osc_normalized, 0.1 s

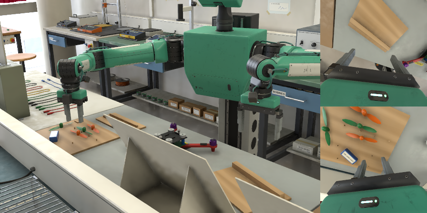R 676 -345 111, 0 0 -100, -25 97 0, 46. L 564 383 171, 0 0 -100, -3 -100 0, 110. Base. Camera 1688 824 680, -76 -56 -33, -58 81 -4

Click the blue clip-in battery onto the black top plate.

[0.039, -0.144, -0.013, -0.004, -0.002, 0.161, 0.16, 0.000, 0.000, 0.000, 0.000, 0.000, 0.000, -1.00, 0.000, 0.000, 0.000]
